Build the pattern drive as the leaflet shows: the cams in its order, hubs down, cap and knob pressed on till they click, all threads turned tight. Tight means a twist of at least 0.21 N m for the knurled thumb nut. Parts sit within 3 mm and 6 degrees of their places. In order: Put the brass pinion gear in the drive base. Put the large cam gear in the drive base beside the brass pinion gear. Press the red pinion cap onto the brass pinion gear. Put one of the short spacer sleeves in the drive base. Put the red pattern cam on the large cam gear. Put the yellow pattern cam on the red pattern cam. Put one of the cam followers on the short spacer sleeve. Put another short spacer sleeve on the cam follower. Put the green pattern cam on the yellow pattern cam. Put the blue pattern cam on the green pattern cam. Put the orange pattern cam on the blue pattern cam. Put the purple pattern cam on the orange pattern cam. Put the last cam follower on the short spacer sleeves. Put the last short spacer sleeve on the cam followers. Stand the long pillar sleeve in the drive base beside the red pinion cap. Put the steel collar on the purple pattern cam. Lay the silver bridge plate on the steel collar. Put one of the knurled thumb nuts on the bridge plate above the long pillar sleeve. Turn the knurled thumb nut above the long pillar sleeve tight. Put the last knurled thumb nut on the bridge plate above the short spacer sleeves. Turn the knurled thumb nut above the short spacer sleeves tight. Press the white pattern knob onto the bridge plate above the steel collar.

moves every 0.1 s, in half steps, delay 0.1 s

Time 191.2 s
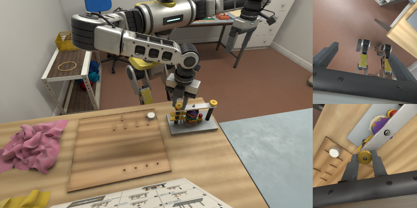C544 R528615358500600500579500438028e457545361 L595584421500600500416500446110e633544481

R500500500500618500500
R500500500500620500500
R500500500500620500500e504488502
R500500500500618500500
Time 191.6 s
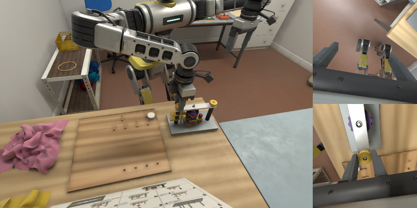C544 R528615358500600500512500401028e457544361 L595584421500600500416500446110e633544481

R498500501500618500500
R498500501500618500500e502488503
R498500501500618500500
R500500503500618500500
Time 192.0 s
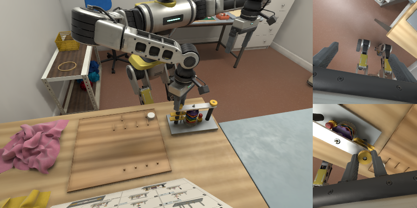C544 R528615358500600500423500436028e458541362 L595584421500600500416500446110e633544481

R500500503500620500500e505486504
R500500503500620500500
R500500503502618499500
R501500502502618499500e506484505
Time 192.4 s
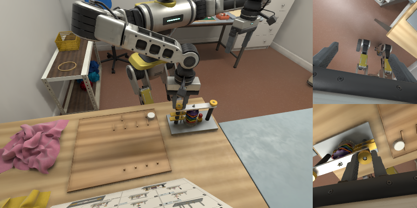C544 R527615358500600499402500521028e459538363 L595584421500600500416500446110e633544481

R501500502502618499500
R501500502500616500500
R501500502500604500510
R501500502500564500500
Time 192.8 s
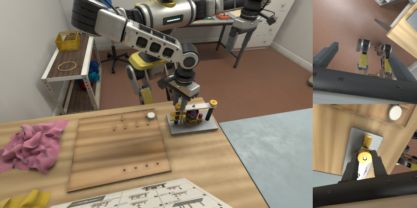C544 R527615358500600500453500588028e460535364 L595584421500600500416500446110e633544481

R501500502502524499500
hold
R499500498500492500500
R499500498500448500500e500500500
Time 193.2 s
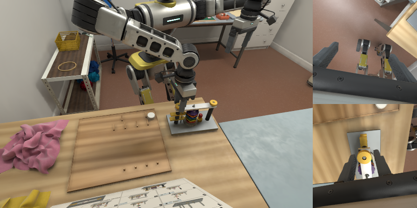C544 R528615358500600500471500596038e460535364 L595584421500600500416500446110e633544481

R500500500500404500500
R500500500500386500500
R500500500500382500500
R500500500500382500500
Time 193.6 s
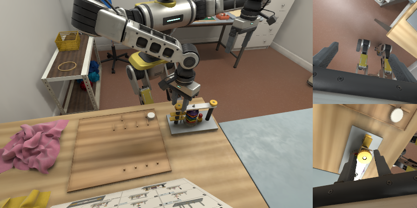C544 R528615358500600500422500563038e460537363 L595584421500600500416500446110e633544481

R500500500500382500500e498510497
R500500500500382500500
R500500500499382498500
R500502500499382498500
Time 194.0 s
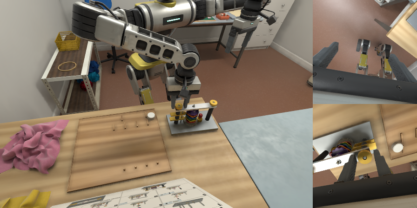C544 R528615358500600500405500468038e458541362 L595584421500600500416500446110e633544481

R500500500500382500500e496508498
R500500500500380500500
R500500500500380500500
R500500500500382500500e499508498
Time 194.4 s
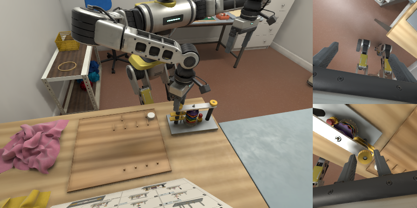C544 R528615358500600500455500411038e458542361 L595584421500600500416500446110e633544481

R500500500500382500500
R500500500500382500500
R499500498500382500500e499508498
R500500500500382500500
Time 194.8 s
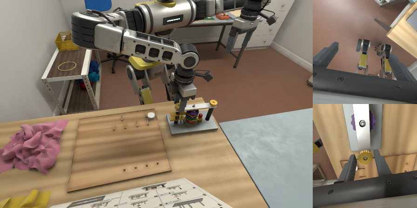C544 R528615358500600500541500409038e457545361 L595584421500600500416500446110e633544481

R500500500500382500500
R500500500500382500500e499506498
R500500500500382500500
R500500500500380500500
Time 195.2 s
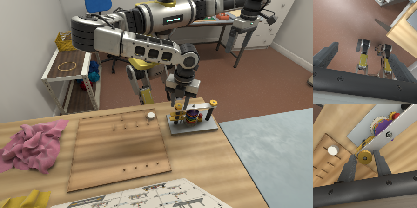C544 R527615358500600500599500486038e456547360 L595584421500600500416500446110e633543481

R500502500500382500500
R500500500500382500500e500502500
R500500500500382500500
R500500500500386500500
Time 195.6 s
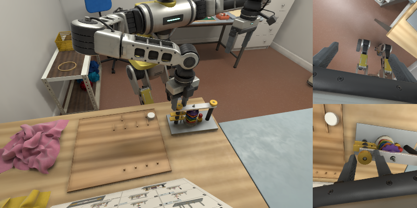C544 R527615358500600500573500569038e456548360 L595584421500600500416500446110e633544481

R500500500500400500462
R500500500500440500500
R500500500500478500500
hold
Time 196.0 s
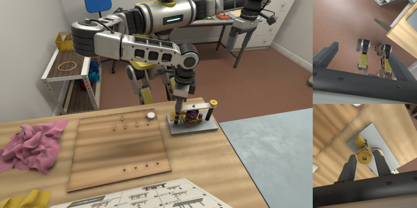C544 R528615358500600500524499597038e456550360 L595584421500600500416500446110e633543481

hold
hold
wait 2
R500500500500548500500e501490502
R500500500500594500500
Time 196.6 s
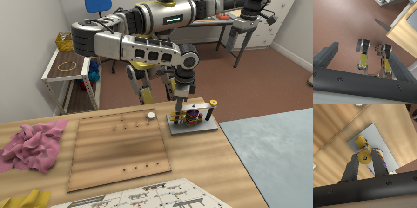C544 R527615358500600500526500597029e456549360 L595584421500600500416500446110e633543481

R500500500500612500500
R501500502500616500500
R501500502500618500500e501490502
R500500500500620500500
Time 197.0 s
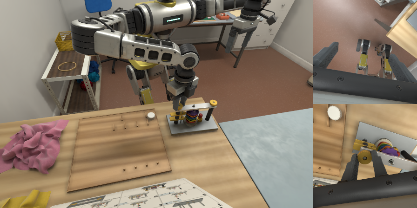C544 R527615358500600500590500544029e456548360 L595584421500600500416500446110e633544481

R500500500500620500500
R500500500500618500500e504490502
R500500500500618500500
R501500502500618500500
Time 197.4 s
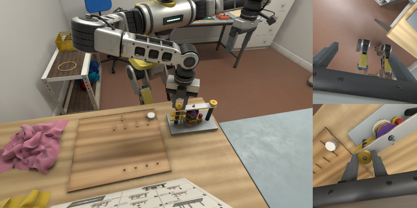C544 R527615358500600500591500458029e457546361 L595584421500600500416500446110e633544481

R500500500500618500500e504488502
R500500500500618500500
R500500500500620500500
R500500500500620500500
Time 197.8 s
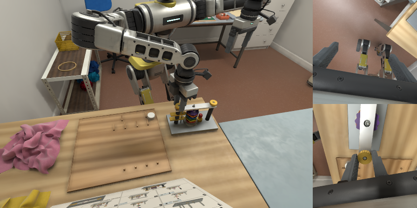C544 R527615358500600500524500403029e457544361 L595584421500600500416500446110e633544481

R500500500500618500500e502484503
R500500500500618500500
R500500500500618500500
R500500500500618500500
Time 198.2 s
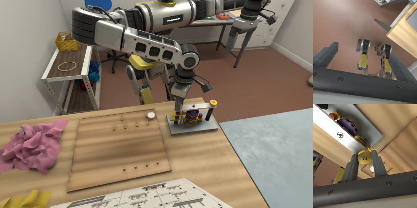C544 R527615358500600500439500421029e458542362 L595584421500600500416500446110e633543481

R500500500500620500500e505486504
R500500500500620500500
R500500500500618500500
R500500500500618500500
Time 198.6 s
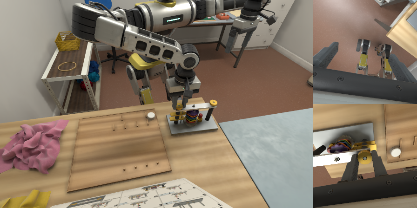C544 R527615358500600500401500487029e459540362 L595584421500600500416500446110e633544481

R500500500500618500500e506482505
R500500500500618500500
R500500500500616500500
R500500500500606500510
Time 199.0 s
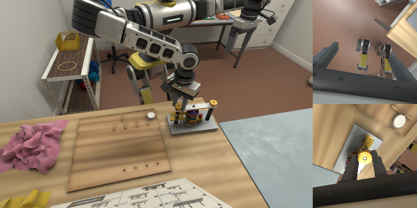C544 R527615358500600500435500576029e460536363 L595584421500600500416500446110e633543481

R500500500500566500509
R500500500500524500500
hold
R500500500500490500500
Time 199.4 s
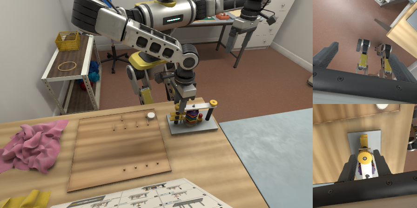C544 R527615358500600500471500596038e460535363 L595584421500600500416500446110e633543481

R501500502500450500500
R500500500500406500500e498508497
R500500500500386500500
R500500500500382500500
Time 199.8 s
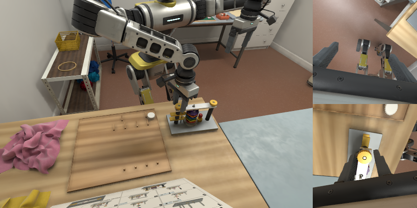C544 R528615358500600500430500571038e460537363 L595584421500600500416500446110e633543481

R500500500500382500500
R500500500500382500500e496510498
R499500498500380500500
R500500500500380500500
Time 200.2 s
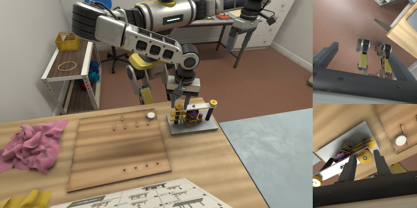C544 R528615358500600500400500502038e459539362 L595584421500600500416500446110e633544481

R500502500500382500500
R500500500499382498500e496508498
R500500500500382500500
R500500500500382500500
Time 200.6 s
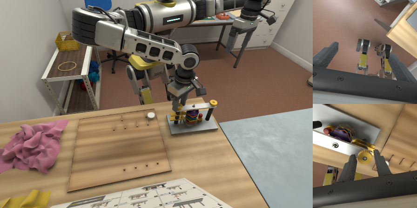C544 R527616358500600500436500423038e458542361 L595584421500600500416500446110e633543481

R500502500500382500500e494506499
R500500500500382500500
R500498500500382500500
R500500500500382500500
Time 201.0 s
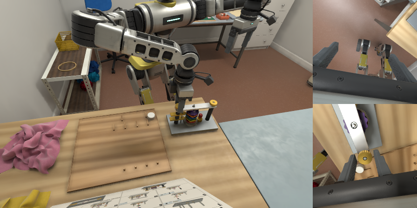C544 R528615358500600500531500405038e457545361 L595584421500600500416500446110e633543481

R500500500500380500500e499508498
R500500500500380500500
R500500500500382500500
R500502500500382500500e502506499
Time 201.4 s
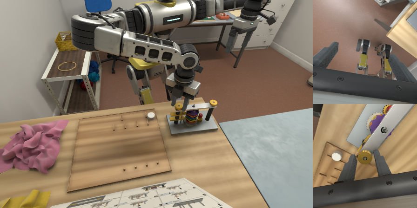C544 R528615358501600500594499465038e456547360 L595584421500600500416500446110e633543481

R500500500500382500500
R500498500500382500500
R500500500501382502500
R500502500500382500500e502506499
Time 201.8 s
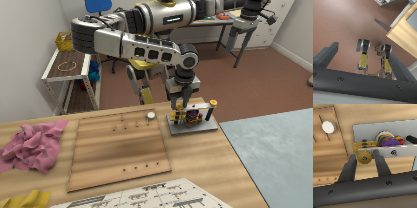C544 R527615358500600500586500551038e456549360 L595584421500600500416500446110e633543481

R500500500500386500500
R500500500500400500462
R500500500500440500500
R500500500500478500500
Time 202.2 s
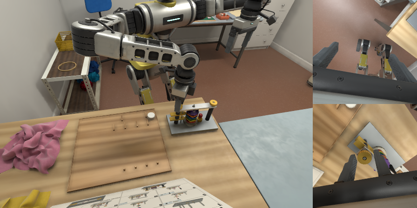C544 R528615358500600500531500595029e456550360 L595584421500600500416500446110e633543481

hold
hold
hold
R500500500500550500500e501490502
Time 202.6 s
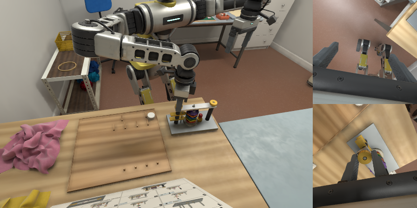C544 R528615358500600500522500598029e456550360 L595584421500600500416500446110e633543481

R500500500500600500500
R500500500500618500500
R500500500500618500500
R500500500500618500500e504490502
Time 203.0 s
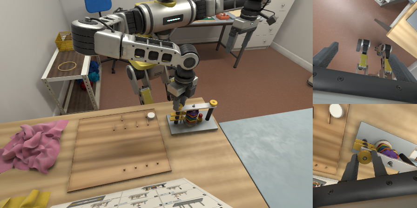C544 R528615358500600500580500560029e456549360 L595584421500600500416500446110e633543481

R501500502500618500500
R501500502500618500500
R501500502500618500500e501488502
R500500500500618500500
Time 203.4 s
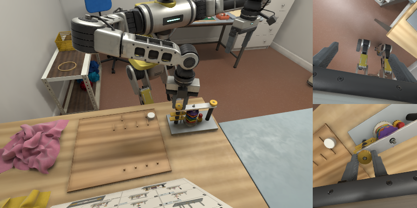C544 R527616358500600500594500466029e457546361 L595584421500600500416500446110e633543481

R500500500500618500500
R501500502500620500500
R501500502500620500500e504488502
R501500502500618500500
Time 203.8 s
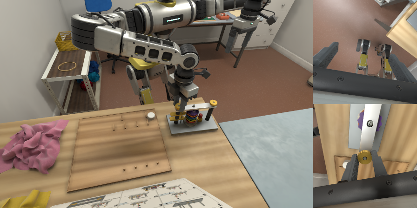C544 R527616358500600500532500405029e457545361 L595584421500600500416500446110e633543481

R500500500500616500500
R500500500500606500500e504490502
R500500500500594500500
R500500500500588500500
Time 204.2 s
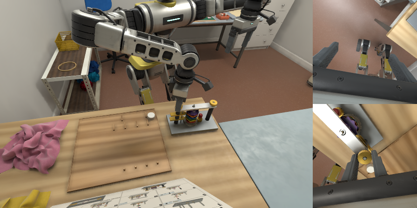C544 R527616358500600500462500407029e458543361 L595584421500600500416500446110e633543481

R500500500500588500500
R500500500500588500500e502488503
R500500500500588500500
R500500500500588500500
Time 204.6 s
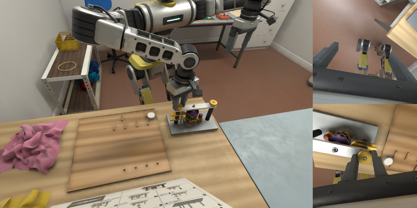C544 R527616358500600500410500457029e458541362 L595584421500600500416500445110e633544481

R500502500500590500500
R500502500500588500500e505488504
R500500500500588500500
R500502500500590500500
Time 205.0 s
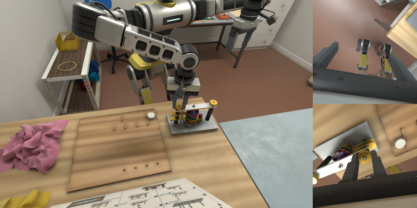C544 R527616358500600500401500513027e459539362 L595584421500600500416500446110e633544481

R500500500500500500500
hold
hold
hold
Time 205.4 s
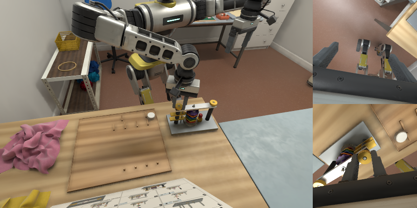C544 R527616358500600500403500523027e459539362 L595584421500600500416500446110e633544481

hold
R500500500500500500500
R500500500500512500500
R500500500500526500500
R500500500500524500500
hold
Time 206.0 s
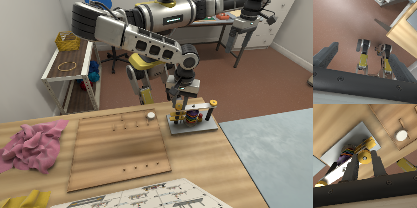C544 R528616358500600500404500529027e459539362 L595584421500600500416500446110e633544481

hold
R500500500500506500515
hold
hold
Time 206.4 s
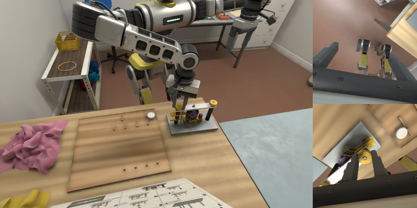C544 R528616358500600500406500533041e459539362 L595584421500600500416500446110e633544481

hold
R500496500500500500500
R500478500
R496462501500496500500e491480509
